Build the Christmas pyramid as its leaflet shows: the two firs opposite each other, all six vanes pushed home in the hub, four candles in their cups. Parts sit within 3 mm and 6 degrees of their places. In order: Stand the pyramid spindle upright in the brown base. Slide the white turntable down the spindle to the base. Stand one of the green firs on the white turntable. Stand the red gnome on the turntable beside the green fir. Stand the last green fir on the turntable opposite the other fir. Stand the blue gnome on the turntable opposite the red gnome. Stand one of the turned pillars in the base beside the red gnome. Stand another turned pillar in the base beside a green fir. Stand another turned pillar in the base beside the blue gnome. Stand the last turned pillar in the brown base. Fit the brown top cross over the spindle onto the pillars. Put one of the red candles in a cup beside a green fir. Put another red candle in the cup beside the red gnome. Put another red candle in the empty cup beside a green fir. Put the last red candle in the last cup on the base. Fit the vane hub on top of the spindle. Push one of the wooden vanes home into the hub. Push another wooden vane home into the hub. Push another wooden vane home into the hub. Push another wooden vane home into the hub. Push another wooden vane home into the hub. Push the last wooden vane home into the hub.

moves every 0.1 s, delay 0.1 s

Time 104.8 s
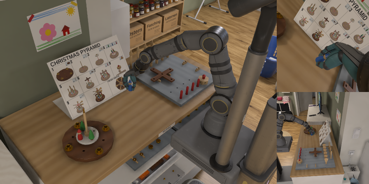C539 R493712516505598481423516562015t513525604i520553605m505552605e573623478

R449495442501500501500
R450495440502501501500
R452494439503502502500
R454494437504503502500
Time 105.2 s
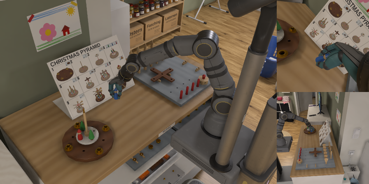C539 R477710498505598482423515562015t513525604i520553605m505552605e565625474

R457494435505504503500
R459496434507506503500
R462502434509508503500t499507498i499497499m501496499
R466510438510509504500t500509498i499496499
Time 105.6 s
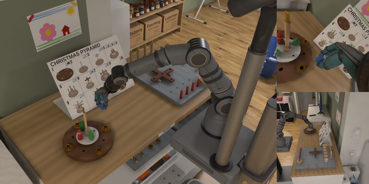C539 R463709478502599488425510566015t513525604i520553605m505552605e557629466

R475524453509508503500t500510497i499495499m500495498
R485534470507506503500t500511497m500494498
R494537486
R498532495
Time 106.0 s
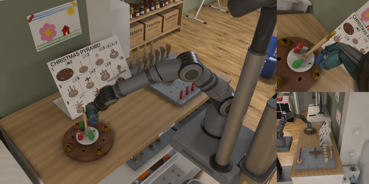C539 R455716464499600497431501573015t512525604i520554605m506552606e548637455

R500521499t500507498i499496499m500495498
hold
hold
R501501501t501508498m499496498
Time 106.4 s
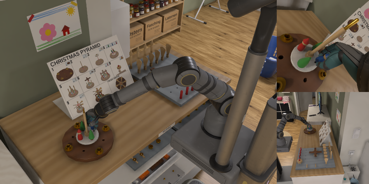C539 R454723464498600498432500573015t512525604i520553605m506552606e546641452

hold
hold
hold
hold
